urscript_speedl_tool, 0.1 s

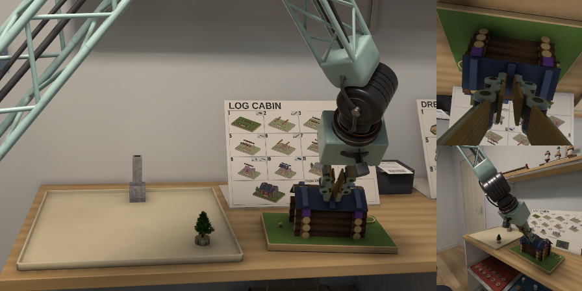R 271 406 1191, 1 76 65, -100 1 1, 11. Base. Camera 1355, 1 25 97, 100 -3 0

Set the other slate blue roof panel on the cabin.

speedl(in_tool([0.000, 0.000, 0.000, 0.00, 0.00, 0.00]), a=5)
rq_move(224)
set_base([0.000, 0.000, 0.00])
